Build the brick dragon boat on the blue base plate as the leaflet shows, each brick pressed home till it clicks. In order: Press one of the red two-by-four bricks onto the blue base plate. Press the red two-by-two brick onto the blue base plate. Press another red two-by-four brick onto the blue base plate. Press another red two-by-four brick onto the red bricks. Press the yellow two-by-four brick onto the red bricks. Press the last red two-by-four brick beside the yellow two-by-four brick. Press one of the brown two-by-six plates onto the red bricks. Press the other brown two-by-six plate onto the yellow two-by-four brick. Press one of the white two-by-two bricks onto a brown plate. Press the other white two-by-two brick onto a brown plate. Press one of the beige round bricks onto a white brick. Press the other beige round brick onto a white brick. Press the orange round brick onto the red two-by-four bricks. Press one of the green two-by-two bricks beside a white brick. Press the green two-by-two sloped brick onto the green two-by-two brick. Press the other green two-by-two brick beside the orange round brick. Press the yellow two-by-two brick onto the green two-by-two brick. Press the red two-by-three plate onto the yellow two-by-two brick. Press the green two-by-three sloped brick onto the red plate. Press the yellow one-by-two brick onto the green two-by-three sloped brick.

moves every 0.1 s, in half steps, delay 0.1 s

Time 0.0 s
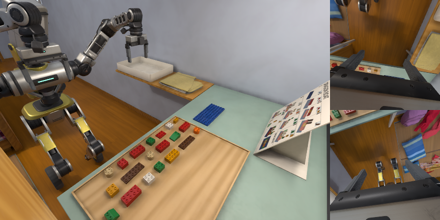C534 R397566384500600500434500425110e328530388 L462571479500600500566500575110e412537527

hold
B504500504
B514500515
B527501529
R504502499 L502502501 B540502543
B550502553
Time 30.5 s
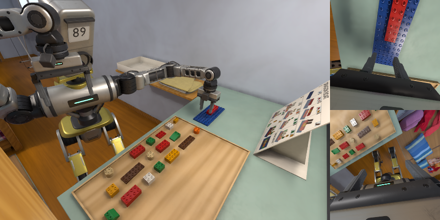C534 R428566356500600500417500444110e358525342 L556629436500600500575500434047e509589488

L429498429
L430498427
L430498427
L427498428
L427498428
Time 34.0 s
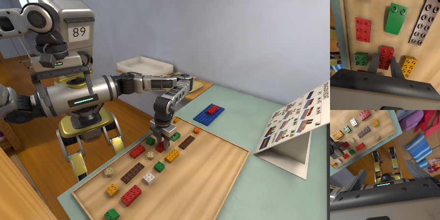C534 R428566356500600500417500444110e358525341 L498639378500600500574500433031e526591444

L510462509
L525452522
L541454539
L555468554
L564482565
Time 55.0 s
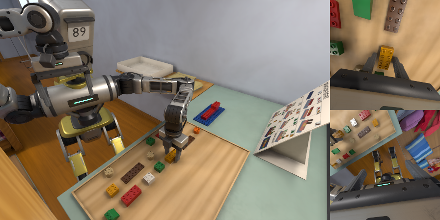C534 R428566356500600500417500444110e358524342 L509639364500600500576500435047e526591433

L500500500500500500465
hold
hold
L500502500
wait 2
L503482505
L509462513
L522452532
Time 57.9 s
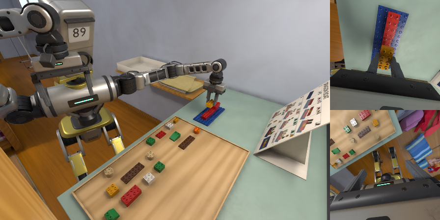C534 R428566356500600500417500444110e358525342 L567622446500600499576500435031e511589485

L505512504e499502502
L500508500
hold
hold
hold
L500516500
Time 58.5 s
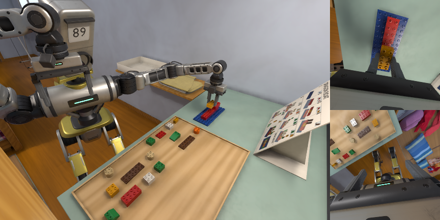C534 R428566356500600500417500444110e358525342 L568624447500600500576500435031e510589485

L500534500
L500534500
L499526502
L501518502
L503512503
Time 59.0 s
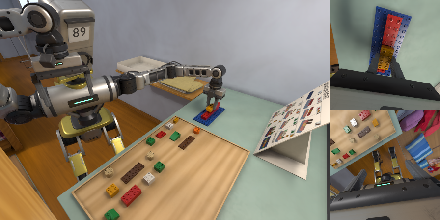C534 R428566356500600500417500444110e358525342 L568631447500600500576500435031e509589487

L501508502
L500506500
L500510500
L500516500
L500522500
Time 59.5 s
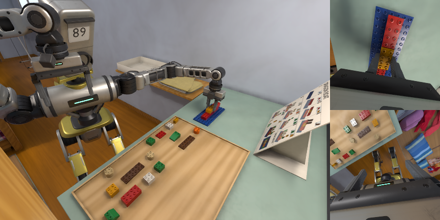C534 R428566356500600500417500444110e358525342 L569633447500600500576500435031e509589487

L500530500
L500532500
hold
hold
L500512500
L500502500501500502516
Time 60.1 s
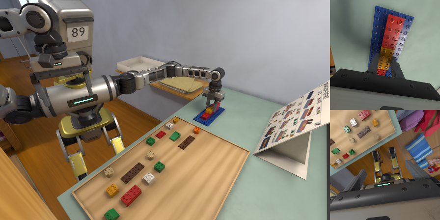C534 R427566356501600500417500444110e358525342 L569634447501600499576499435031e509589487

L500498500
hold
hold
L499496498
L494480492
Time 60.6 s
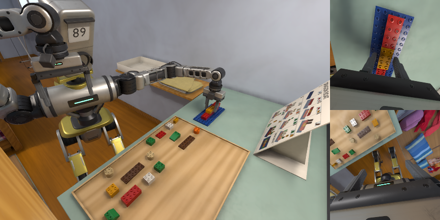C534 R428566356500600500417500444110e358525342 L569634447500600500576500435047e509589487

L487464481
L470464460
L454474438
L443486425
L437494417
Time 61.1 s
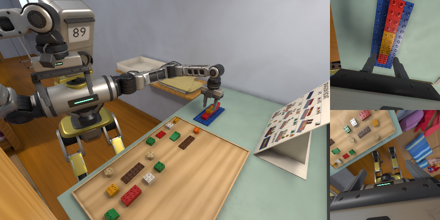C534 R428566356500600500417500444110e358525342 L562627439500600500576500435047e510589486

L434500414
L434502414
L434502412
L434500412
L434500414
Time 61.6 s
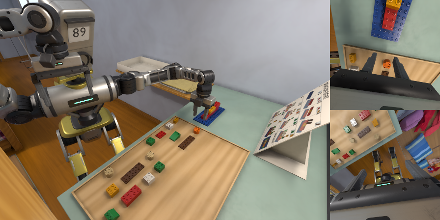C534 R428566356500600500417500444110e358525342 L544626415501600500576500435047e515589479

Re500498500 L434502414e528492441
L434502412
L434500412
L434502414
L434500414
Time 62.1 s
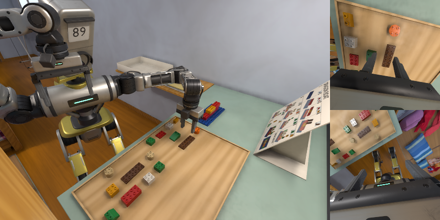C534 R428566356500600500417500444110e358524342 L526626391500600500576500435047e523588461

L434500414e513492408
L434500414500498500500e506486408
L436500412
L434502412
L434502414
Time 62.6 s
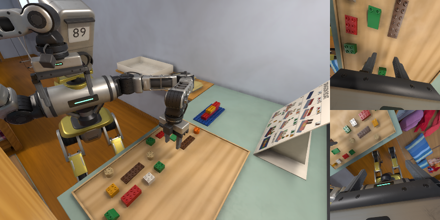C534 R428566356500600500417500444110e358525342 L507626366500600501576500435047e526585434

L434500414
L434500414
L434502414
L436502414e453488411
L438502415
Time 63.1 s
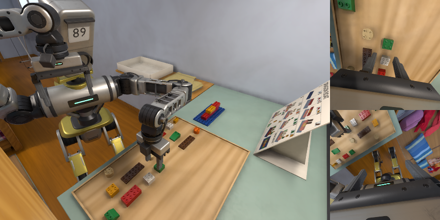C534 R428566356500600500417500444110e358525342 L489627342500600501576500435047e518584406

L443506425
L452514438
L467520455
L481522473
L493514488
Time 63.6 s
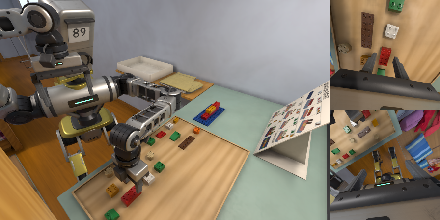C534 R428566356500600500417500444110e358525342 L474630323500600501576500435047e505584388

hold
hold
hold
hold
L500518500
L502532501
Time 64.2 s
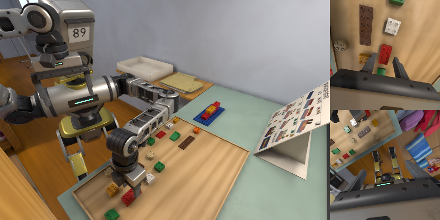C534 R428566356500600500417500444110e358525342 L473631322500600500576500435047e504585387

L501534502
L499526502
L500516500
hold
hold
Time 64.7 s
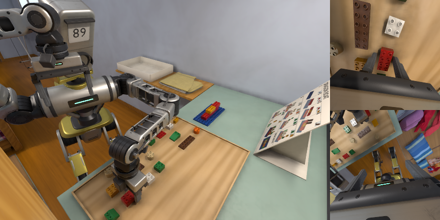C534 R428566356500600500417500444110e358525342 L474639322500600500576500435047e504589387

L500500500500500500460
L500500500500500500460
L500500500500500500469
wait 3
L500502500
hold
hold
L503482505
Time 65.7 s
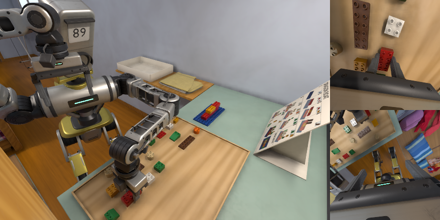C534 R428566356500600500417500444110e358525342 L474639322500600500576500435031e504589387

L509460513
L524450532e526472531
L540456554e542476550
L554470570e551488567
L560484580e553500580
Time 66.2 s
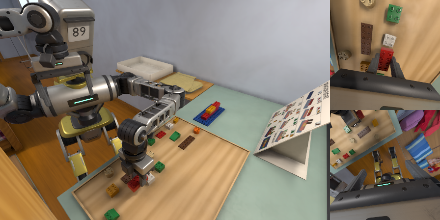C534 R428566356500600500417500444110e358524342 L480629331500600500576500435031e510584393

L562490585e550500590
L564494586
L565494584
L564494586
L564494586
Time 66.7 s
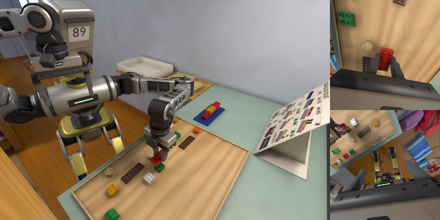C534 R428566356500600500417500444110e358525342 L498626354500600500576500435031e523585418

L564496586
L562496585
L562494585
L565494584
L565494584
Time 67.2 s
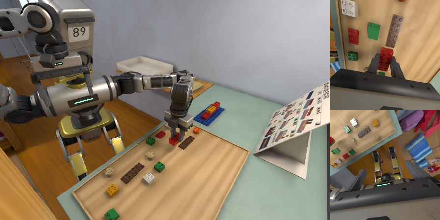C534 R428566356500600500417500444110e358525342 L516625378500600500576500435031e526587445

L564494586
L562494585
L563494583
L565494584
L564494586500502500500
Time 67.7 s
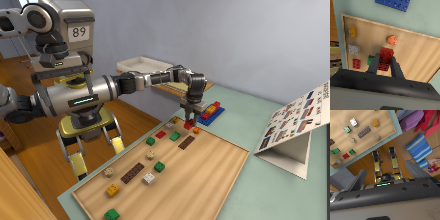C534 R428566356500600500417500444110e358525342 L533623402500600500576500435031e521588468

L562494585
L562494585
L563496583
L557498575
L550500565
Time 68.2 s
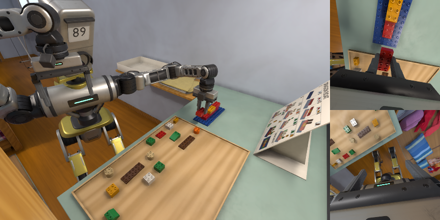C534 R428566356500600500417500444110e358525342 L551622425500600499576500435031e513589482

L537504551e494506513
L525510535
L515512519
L505512506
hold
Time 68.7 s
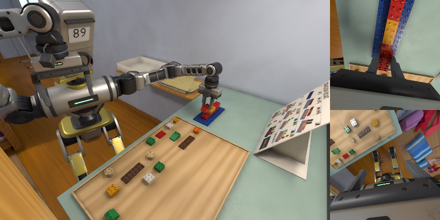C534 R428566356500600500417500444110e358525342 L559624436500600500576500435031e511589485

hold
hold
L501520498
L501536498
L500536500
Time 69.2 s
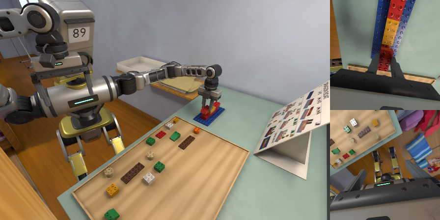C534 R428566356500600500417500444110e358525342 L559627435500600500576500435031e510589486

L499526502
L501518504
L503512503
L503508503
L502506501
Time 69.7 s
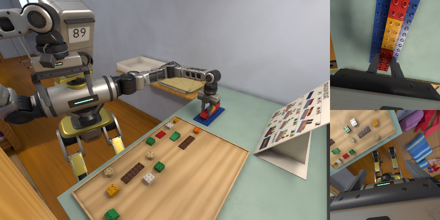C534 R428566356500600500417500444110e358525342 L559633436500600500576500435031e509589487

L500510500
L500516500
L500522500
L500528500
L500524500
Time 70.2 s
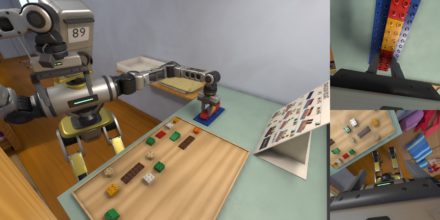C534 R427566356500600500417500444110e358525342 L559634436501600500576499435031e509589487

hold
hold
L500512500
L500502500499500502516
L500500500
L500498500500500500500
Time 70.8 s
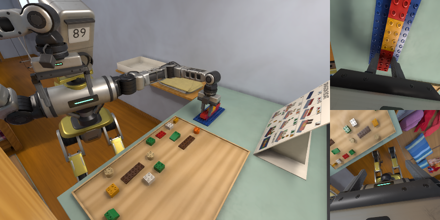C534 R428566356500600500417500444110e358525342 L559634436500600500576500435046e509589487

L500498500
L501496498
L497484495
L493470489
L483466474
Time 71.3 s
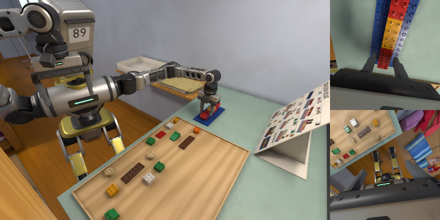C534 R428566356500600500417500444110e358525342 L559632435500600500576500435047e509589487

L473468459500498500540
L464478446500484500540
L461488436500466500540
L458498431500448500524
L456502431499436502500
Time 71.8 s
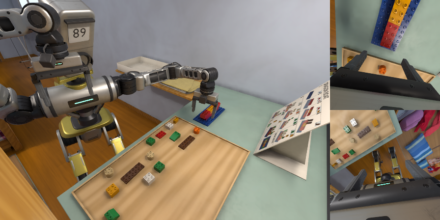C534 R428566356500600500417500444110e358525342 L550626422501600500586499450110e513589482

L457502433499432502500
L457504433500432500500e522494463
Re499494498 L455504433500432500500e521490458
L455504433500432500500
L457504433500432500500
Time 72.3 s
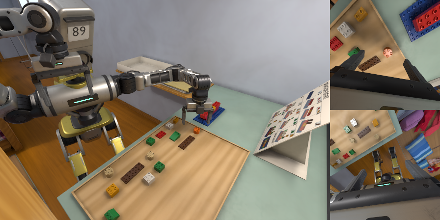C534 R428566356500600500417500444110e358524342 L538626403501600500599499512110e519588472

L459508434499432502500
L463510441498432501500
L470514454498434499500
L480518469500448500500e505498476
L489520482500466500500e503496484
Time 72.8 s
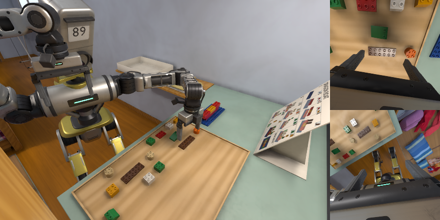C534 R428566356500600500417500444110e358524342 L528629387500600500574500568110e524588458

L495512490498484499500
hold
hold
hold
L502522501
L504542501500498500500
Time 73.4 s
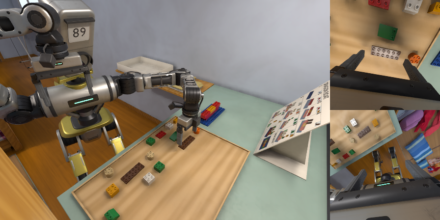C534 R428566356500600500417500444110e358525342 L527631385500600500566500575110e524588457

L504542501
L502530501
L499516502
hold
hold
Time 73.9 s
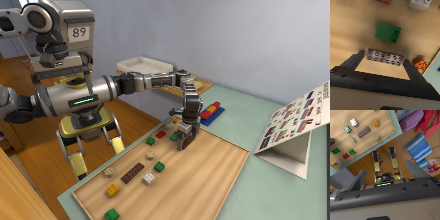C534 R428566356500600500417500444110e358525342 L527640386500600500565500576110e524590458

L501500498500500500460
L501500498500500500460
L500500500500500500460
L500500500500500500490
L500500500500500500490
L500500500500500500490
L500502500
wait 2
L501482502
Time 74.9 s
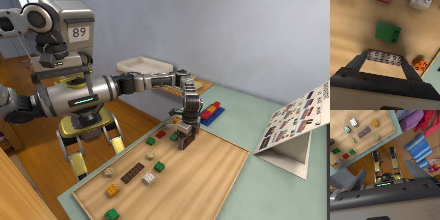C534 R428566356500600500417500444110e358525342 L527640386500600500565500576095e524590458

L506460508
L518446524
L529446542500502500500
L543456561500514500500
L551470574502530501500
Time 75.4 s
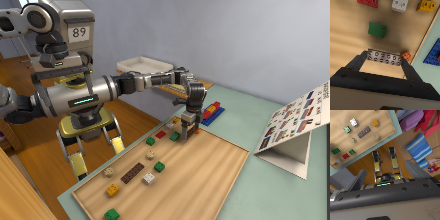C534 R428566356500600500417500444110e358525342 L532629392500600499567500574095e523588462

L555480581502544501500
L557486582500554500500
L557488582500558500500
L557488582501558498500
L557488582502558499500
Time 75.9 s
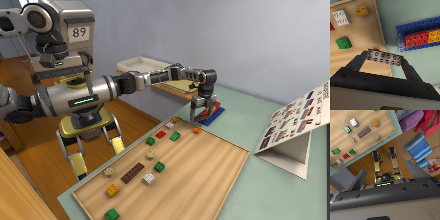C534 R428566356500600500417500444110e358525342 L548624415500600499593501537095e517589476

L557488582502560499500
L557488582500560500500
L557488582500558500500
L557488582501558498500
L555490581501560498500
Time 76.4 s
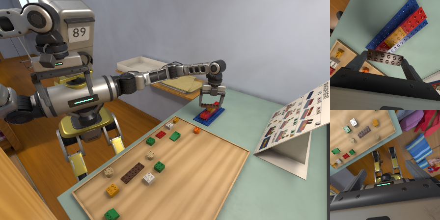C534 R428566356500600500417500444110e358525342 L564620438499600499598501482095e513589482

L551492574501560498500
L544496561501556498500
L534500546502544499500
L524506532502530499500
L514512517
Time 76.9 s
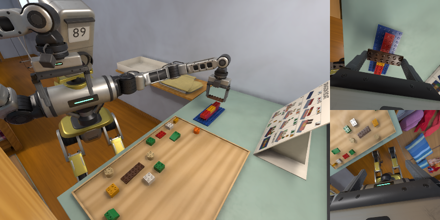C534 R428566356500600500417500444110e358525342 L575619455500600500578500438095e513589482

L505512504500504500500
hold
L501502498
hold
hold
L500518500
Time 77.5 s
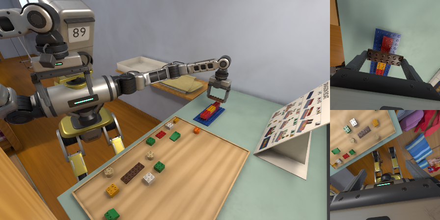C534 R428566356500600500417500444110e358525342 L577621456500600500576500435095e513589482

L500536500
L500538500
L500530500
L500520500
L500512500
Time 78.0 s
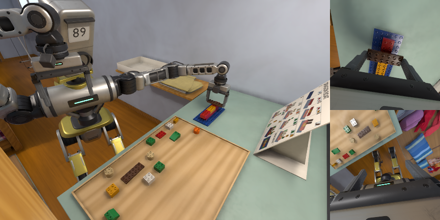C534 R428566356500600500417500444110e358525342 L577629456500600500576500435095e512589484

L500512500
L500516500
L500518500
L500522500
hold
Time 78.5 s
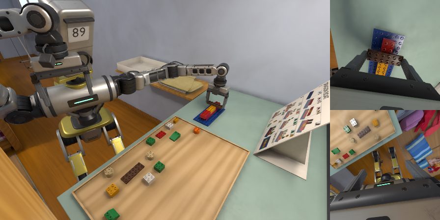C534 R427566356500600500417500444110e358525342 L577631456500600500576500435095e511589484

hold
hold
L500510500
L499502502500500500515
L500500500
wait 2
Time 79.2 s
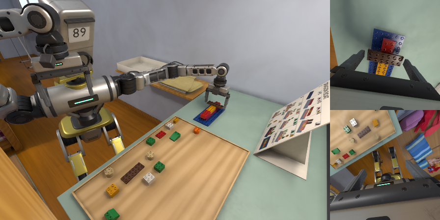C534 R428566356500600500417500444110e358525342 L577631456500600500576500435110e511589484

L498496499
L490482491
L481470480500502500500
L463472462500508500500
L448480445500516500500
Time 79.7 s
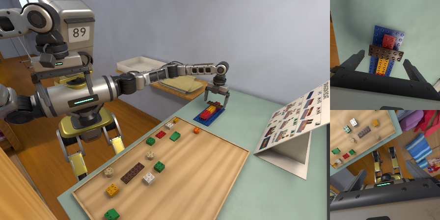C534 R428566356500600500417500444110e358525342 L574627454500600500575500434110e511589485

L435490431500522500500
L429498425499528502500
L425502421499530502500
L425502421499532502500
L425502421499532502500
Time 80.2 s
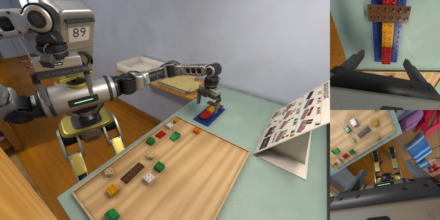C534 R428566356500600500417500444110e358525342 L557625435501600500560500420110e509588487

L425502421499530502500
L426502420500530500500
L428504420500532500500
L427504422499532502500
L425502423499530502500
